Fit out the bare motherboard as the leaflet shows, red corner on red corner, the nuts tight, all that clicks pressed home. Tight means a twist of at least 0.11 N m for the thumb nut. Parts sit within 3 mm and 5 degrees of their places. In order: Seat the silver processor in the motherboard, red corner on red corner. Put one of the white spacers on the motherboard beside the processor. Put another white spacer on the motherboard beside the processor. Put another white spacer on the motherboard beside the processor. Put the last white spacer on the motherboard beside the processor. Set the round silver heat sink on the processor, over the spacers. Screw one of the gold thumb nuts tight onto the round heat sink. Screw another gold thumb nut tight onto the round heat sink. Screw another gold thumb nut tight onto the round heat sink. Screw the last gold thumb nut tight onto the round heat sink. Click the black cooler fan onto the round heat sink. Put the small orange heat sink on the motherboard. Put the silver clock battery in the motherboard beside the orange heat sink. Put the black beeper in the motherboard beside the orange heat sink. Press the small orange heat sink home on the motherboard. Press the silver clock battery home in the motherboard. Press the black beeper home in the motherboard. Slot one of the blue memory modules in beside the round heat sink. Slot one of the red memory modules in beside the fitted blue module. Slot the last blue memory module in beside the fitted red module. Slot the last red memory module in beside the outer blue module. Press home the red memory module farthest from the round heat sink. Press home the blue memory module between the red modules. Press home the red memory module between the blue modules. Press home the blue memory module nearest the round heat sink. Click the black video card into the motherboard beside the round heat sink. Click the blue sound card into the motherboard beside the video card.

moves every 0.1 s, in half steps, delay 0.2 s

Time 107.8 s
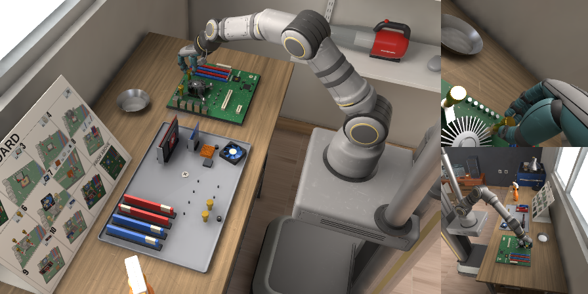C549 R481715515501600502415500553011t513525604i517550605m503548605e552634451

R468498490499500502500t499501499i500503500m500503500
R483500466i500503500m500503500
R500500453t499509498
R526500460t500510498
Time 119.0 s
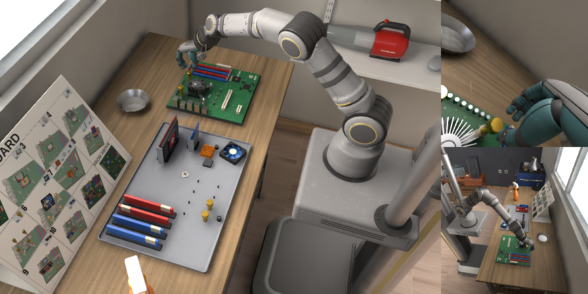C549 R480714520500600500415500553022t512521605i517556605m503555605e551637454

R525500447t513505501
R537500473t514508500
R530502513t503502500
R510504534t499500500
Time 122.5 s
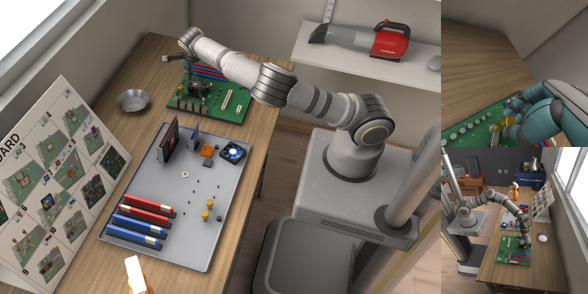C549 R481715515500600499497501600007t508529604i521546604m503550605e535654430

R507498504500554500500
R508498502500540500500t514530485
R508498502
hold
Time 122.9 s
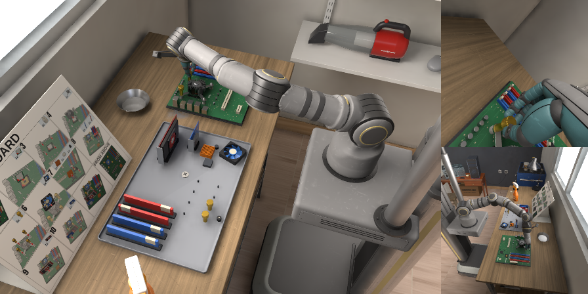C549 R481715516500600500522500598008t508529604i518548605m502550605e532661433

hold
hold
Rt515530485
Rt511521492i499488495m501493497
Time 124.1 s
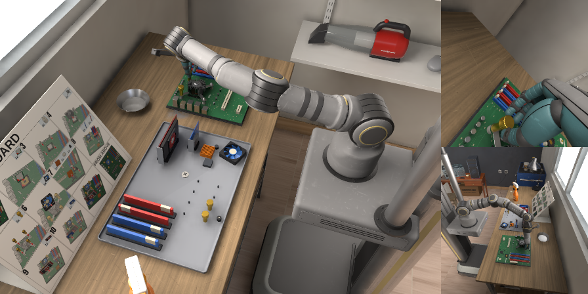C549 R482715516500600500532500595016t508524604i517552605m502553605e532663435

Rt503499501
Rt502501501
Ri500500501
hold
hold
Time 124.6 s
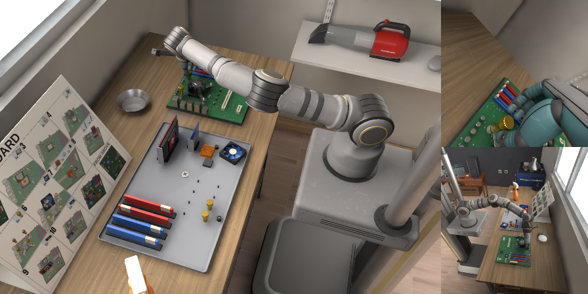C549 R482715516500600500532500595027t512519604i517559605m503559605e532663435

Re504484509
Re508474514
R500490500e513462517
R500472500500498500500e513462513
R502458480500492500500
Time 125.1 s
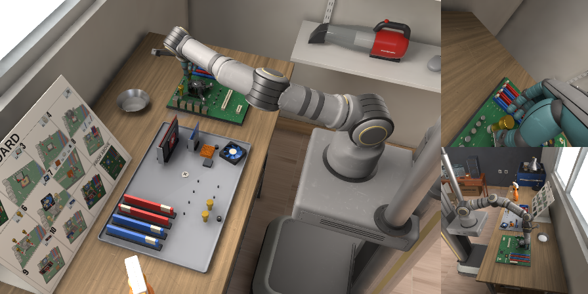C549 R482715516500600500532500595026t512520605i517559606m503559605e533661436

R508454444500482500500
R514460399500468500500
R521472359500456500500
R528484333500448500500
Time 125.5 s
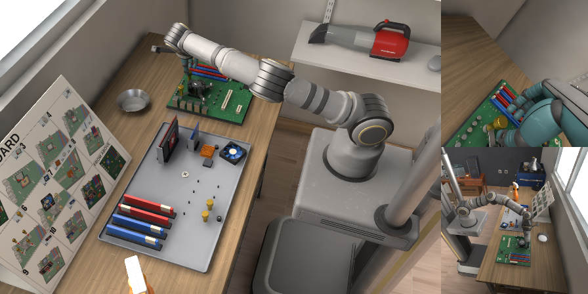C549 R482711514500600500529500596026t512520605i517559606m503559605e535654435

R531494318498442499500
R533502312499440497500
R533504312499440497500
R533506312499440497500
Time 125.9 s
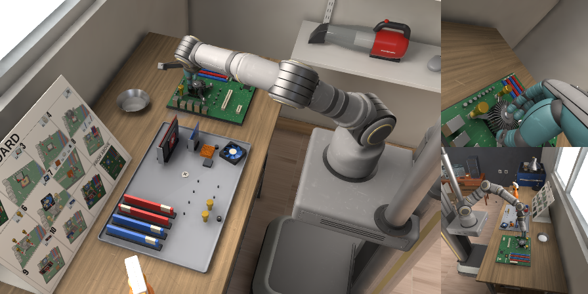C549 R485707491499600501505499600026t512520605i517559606m503559605e544640415

R533506312499440497500
R531506311498440499500
R529504310498440499500
R529504310498440499500
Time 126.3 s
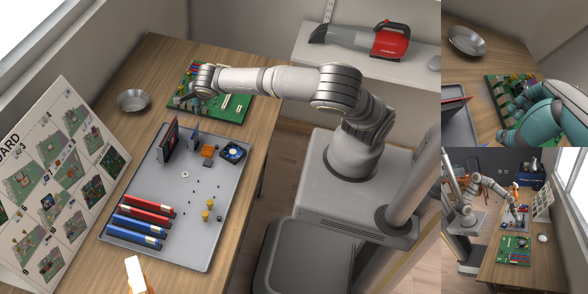C549 R489707463499600501474499596026t512520605i517559606m503559605e561630401

R530504313498440499500
R530506317499442497500
R528510324498444499500
R527516334498448499500
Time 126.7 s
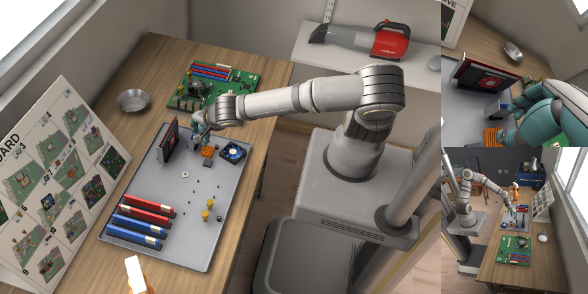C549 R493708438499600501449499586026t512520605i517559606m503559605e578625395

R525526349498452499500
R521534375498460499500
R515542409498470499500
R508540444498480499500
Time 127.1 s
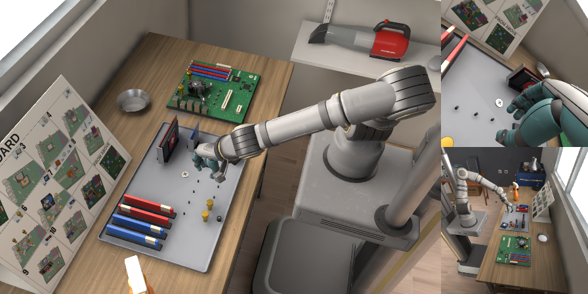C549 R498710408500600500424499565026t512520605i517559606m503559605e588624393

R503528472
hold
hold
hold
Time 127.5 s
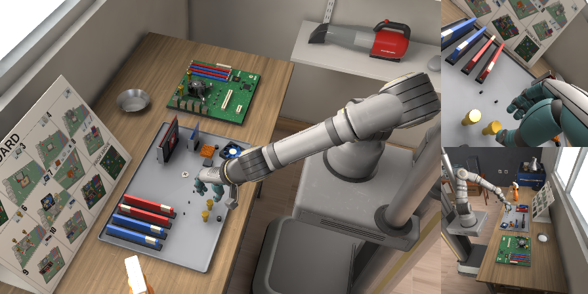C549 R500716396500600500416500554026t512520605i517559606m503559605e589626390

hold
R501516503
R501530503
R501536503
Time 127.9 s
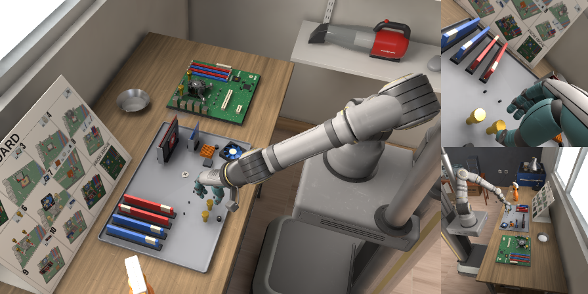C549 R500716396500600500416500554026t512520605i517559606m503559605e589626390

R501528503
R501518503
hold
hold
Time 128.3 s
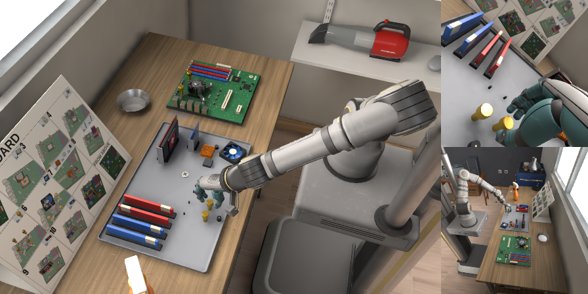C549 R500721396500600500416500554026t512520605i517559606m503559605e587628387

hold
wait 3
Rt500506500i500493500m501496501
hold
Ri500493499m500495500
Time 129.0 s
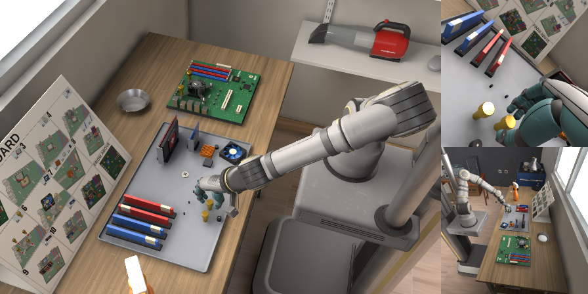C549 R500722396500600500416500554026t512520605i517559606m503559605e587629387

Rt500505500i500493500m500494500
Rt500505500i500494500m500494500
Rt501500500i500500499m500495500
hold
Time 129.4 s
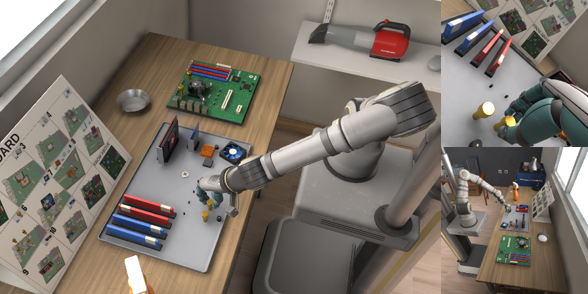C549 R500722396500600500416500554014t512525605i518551606m503552606e587629387

Rt501507498i500493498m500499499
Rt501513497i500490499m500499499
Rt500512497m500498499
Rt500510497
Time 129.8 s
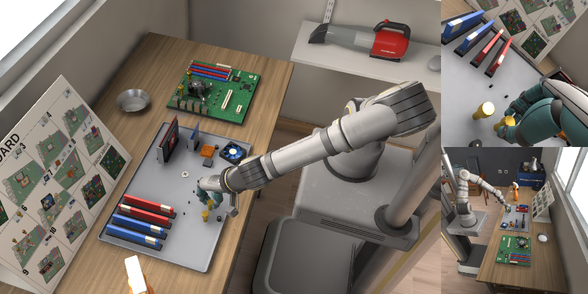C549 R500722396500600500416500554012t513525605i518550606m503550606e587629387

Rm500497498
R499492502t501510497i499492496
R501478503
R504460521500504500500t501511497i499492497
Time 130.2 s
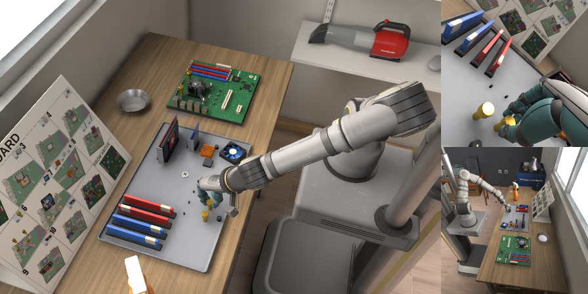C549 R500722396500600500416500554011t512526605i519549607m503550605e587629387

R509448552500508500500
R517448596500516500500
R525456638500522500500t502512497i499491497
R530468669500528500500
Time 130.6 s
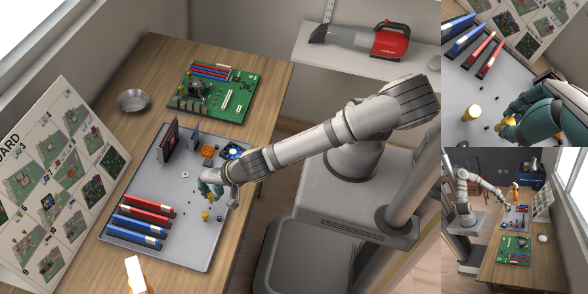C549 R501716399500600500417500555011t512526605i518549606m503550605e589626390

R528478687500532500500t502513496i499490497m501496499
R521484696500532500500
R510486699501532498500
R495488700501532498500
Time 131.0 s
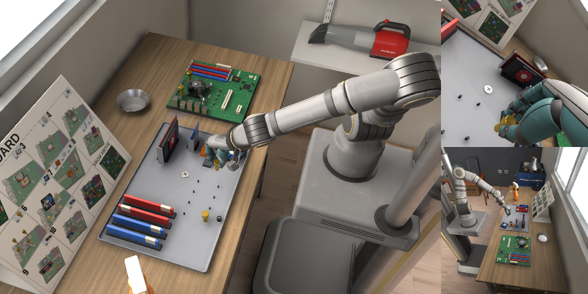C549 R504711424500600500425500566010t512527605i519549606m503550605e591621398

R480488698501532498500
R467488697502530501500
R457488693502528501500
R453492684502526501500
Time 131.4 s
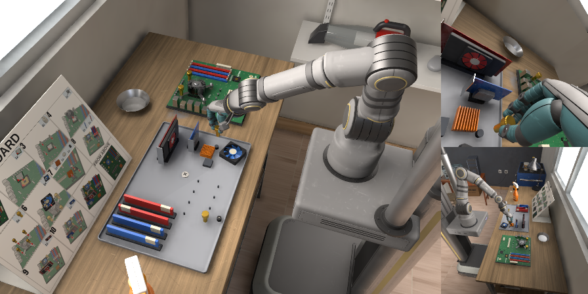C549 R504710453501600499437501578010t512527605i519549606m504550605e582618406

R454498671500524500500
R460510646499520502500
R468522612499516502500
R479526574
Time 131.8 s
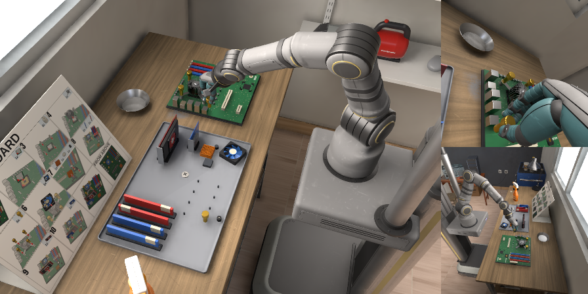C549 R497708480501600500449500586010t512527605i519549606m504550605e568620417

R488520539
R494512518
Rt503513496i498490496
hold
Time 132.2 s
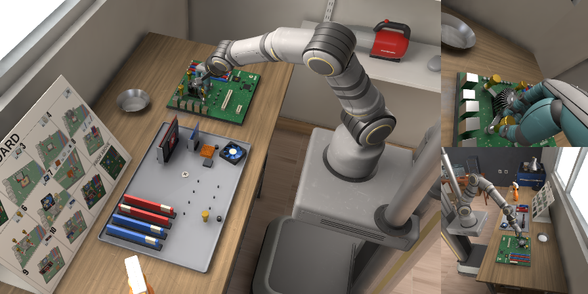C549 R494711492500600499453501588010t512527605i519549606m504550605e558624424

hold
hold
R497500501502500501500
R497502501
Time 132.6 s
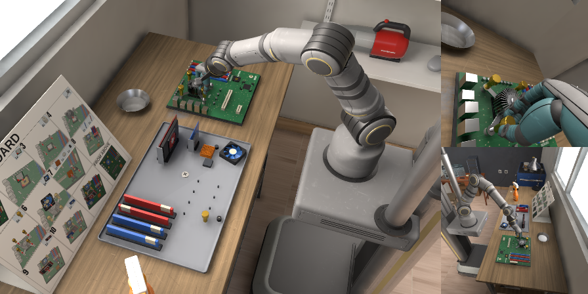C549 R494712492500600500453500588011t513526605i517549606m504550605e558625425

R497506501
R497510501
R499514502
R499516502
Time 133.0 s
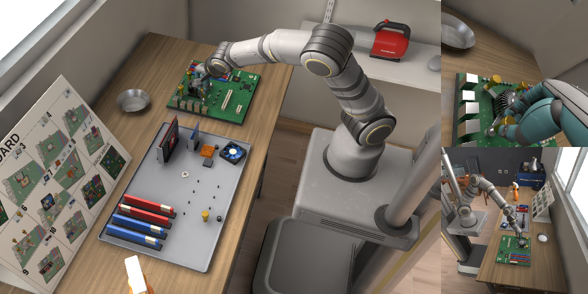C549 R493712492500600500453499588011t513526605i517549606m504550605e557625424

hold
hold
hold
hold
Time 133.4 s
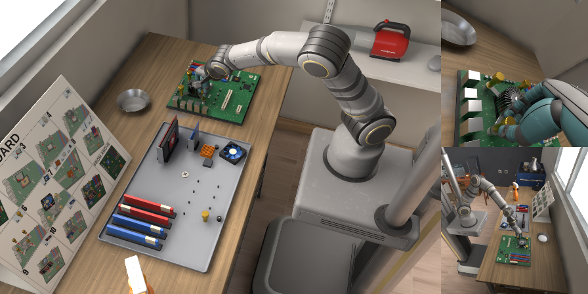C549 R493715492500600500454499589011t512526605i517549606m504549605e556626425

R500500500t501507498i500495498m500499499
R500500504t500501500i500500501m500500501
R499498521t500499500i500501500m500501500
R496498535t500499500i500501500m500502500
R481498528t500499499i500502499m500503499
R469498509t499501499i500504500m500503500
R467500481t499504498i500508499m500505500
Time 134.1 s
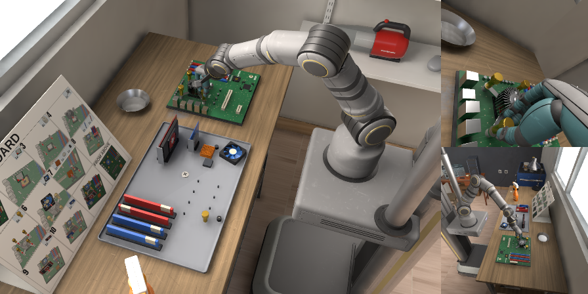C549 R493714494500600500453500588017t513520606i517549606m504550605e556626426

R477500461t500509498i500506499
R503500453t501510498
R530500457t501505500i500501500
R552498480t500502500
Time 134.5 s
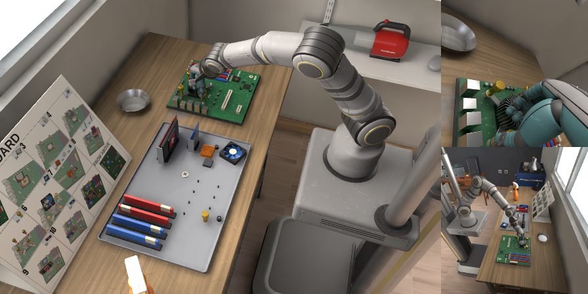C549 R489714493500600500453500588025t512518604i517556605m504555605e554628425

R560500505t500500501
R554500534
R538502550m499491498
R509502555i499494499m499491498
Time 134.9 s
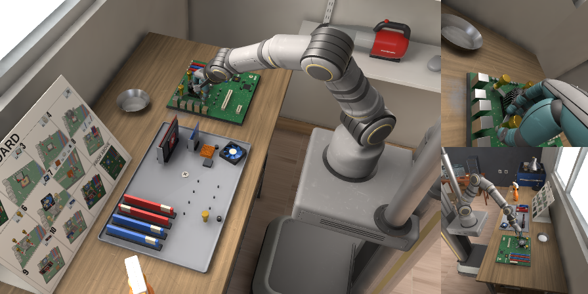C549 R493714488499600501453499588026t513522604i517557605m504564607e558625422

R475500546498502499500i499494499m500498499
R450500521i500498500m500501500
R439500496
R449500468i500501500
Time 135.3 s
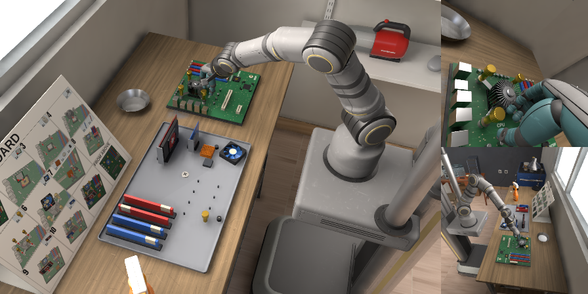C549 R497714495499600500453500588021t512522605i518557605m503555605e558625427

R462500450t507504499
R491500445t513507500
R524500456t509508499
R551498481t502502500
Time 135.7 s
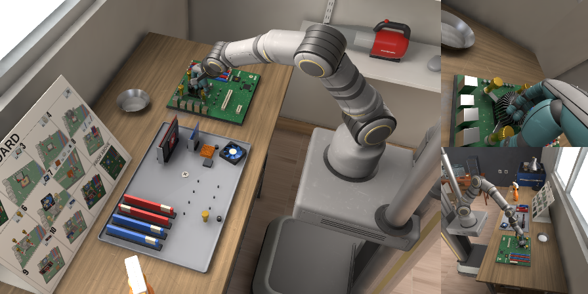C549 R490714493500600500454500589028t507516605i517557605m503557605e554628426

R560498505t499500500
R554502534
R538502550m499491498
R509502555i499495499m500491498
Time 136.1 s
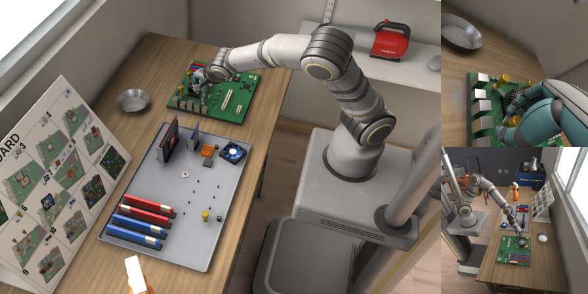C549 R493714488499600500454499589026t514523604i517557605m504565607e558625422

R475500546i499494499m500498499
R450500521i500498500
R440500495m500502500
R449498468m500501501
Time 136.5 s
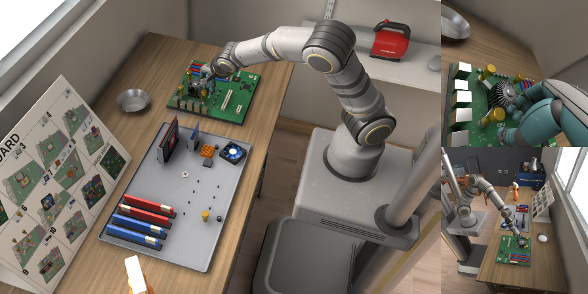C549 R497714495500600500454500589021t513522604i518557605m503555605e558625427

R462500450
R491500445t512508500
R524502456t508508500
R552498480t501502500
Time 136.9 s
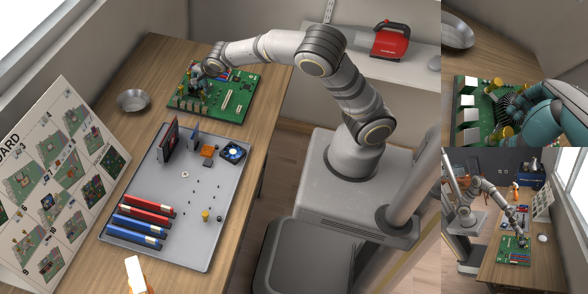C549 R490714493500600500454500589028t508516605i518556605m503557605e554627426

R560500505
R554500534
R538502550t499499500m499490497
R509502555m500491497
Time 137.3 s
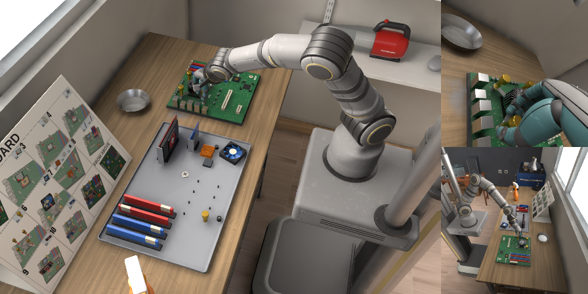C549 R493714488499600500453499589025t514523604i518556605m504565607e558625422

R477500547i499494499m500498499
R450500521i500499500
R442500496m500502501
R449500468
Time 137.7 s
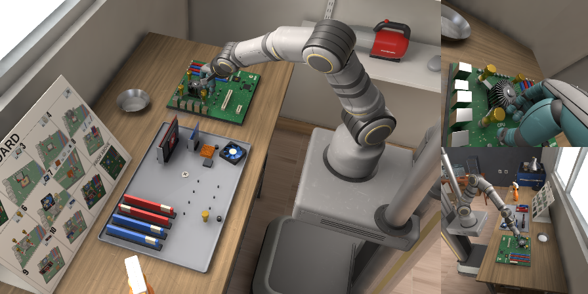C549 R497714495500600500454500589021t513522604i518556605m503555604e558625427

R462500450t506505500
R489500444t512508500
R524500456t509508500
R552498480t502502500
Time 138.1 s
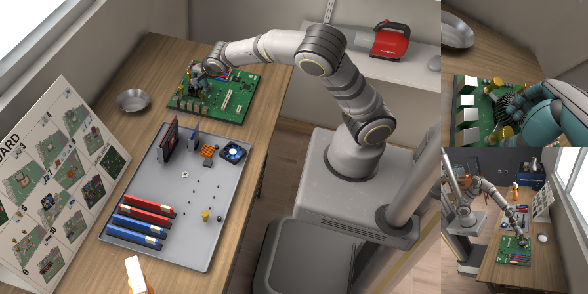C549 R490714493500600500454500589028t507516605i518556605m503557605e554627426

R561500506t499500500
R554502534t498499500m500496499
R538502550m499490498
R509502555i498495499m500491498
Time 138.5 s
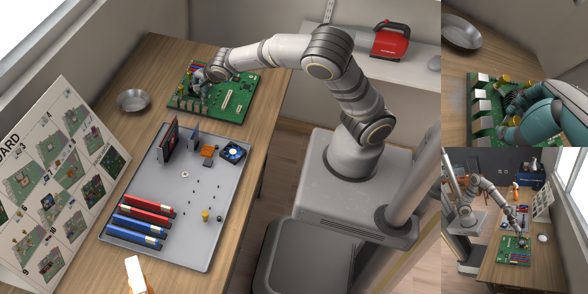C549 R493714488499600500453499588025t514523605i518556605m504565607e558625422

R475500546i498494499m500498499
R450500521i500498500m500501500
R440500495
R449498468i500501500
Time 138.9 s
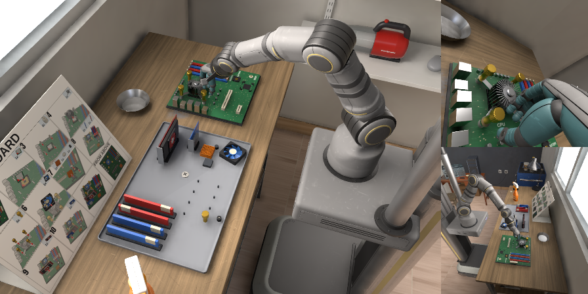C549 R497714495500600500454500589021t513522605i518557605m503555605e558625427

R462500450t507504500
R491500445t513507500
R524500456t509508499
R552498480t501502500
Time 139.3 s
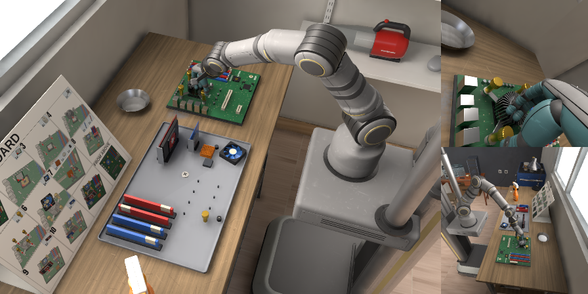C549 R490714493500600500454500589028t507516605i518557605m503556605e554627426

R559498503
R553502513
Rm499490498
Ri499494499m500490497
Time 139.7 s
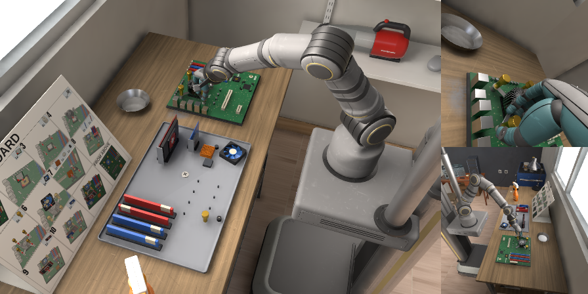C549 R493714488499600500453499588026t514523604i517557605m504565607e558625422

Ri498489499
Ri499486498m501500500
Ri499484498m500502501
Ri499483497
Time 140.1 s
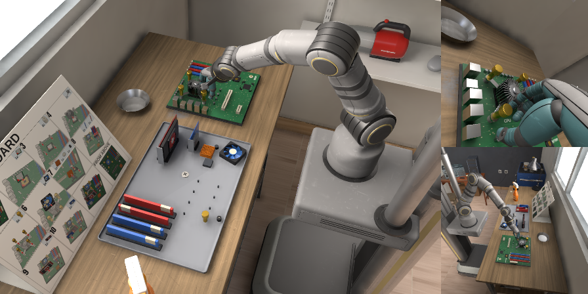C549 R498714490499600500454500589026t513522605i518566606m503555604e560623423

Ri499482496
Ri500482496
Ri500482495
Ri501482495
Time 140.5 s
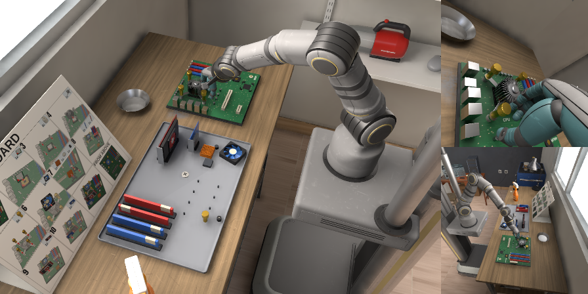C549 R498714490499600500454500589025t513522605i517563606m503556605e560624423

Ri501482495
R495498497
R496498519i501490497
R492498537i501495498
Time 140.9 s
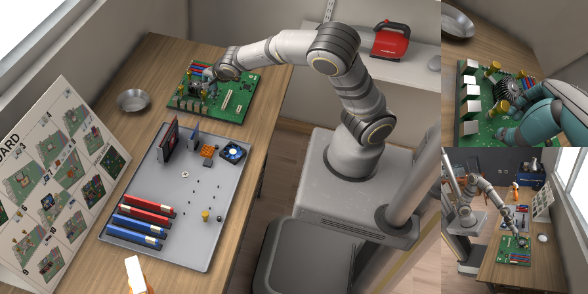C549 R499714491500600500455500589020t513522605i516552604m503556605e560624423

R480498549i501501501
R463500543i501507503
R447500519i501510504
R441502493i500510503
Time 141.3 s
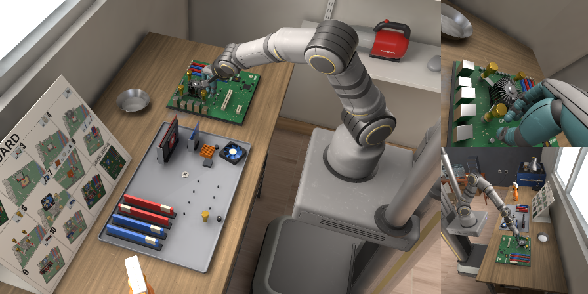C549 R498714494500600500454500589014t513522605i517541600m503556605e559624426

R450498466i500508502
R465500449
R492500444t513508500i500503500
R527502458t509508499
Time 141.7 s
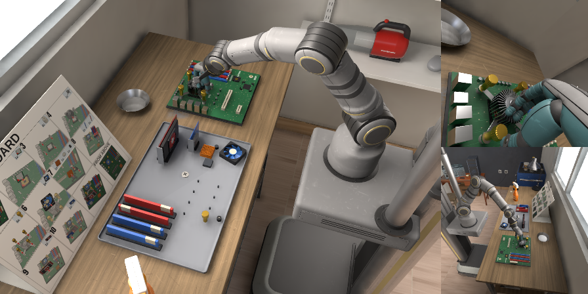C549 R492714496500600500454500589025t504517604i518553605m503556605e555627428

R552500482500500500500t502502499i500501500
R560498508t499499500
R553502536
R535500551m500491497
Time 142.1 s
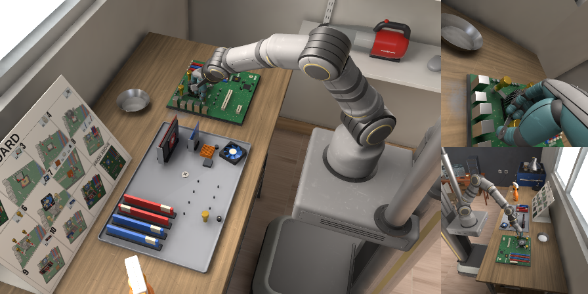C549 R492714488499600500453499588023t515523604i518557605m504561606e557626422

R505502554t499500500i498494499m500493498
R472500544i499495499m500498500
R449500519m500501501
R441500493
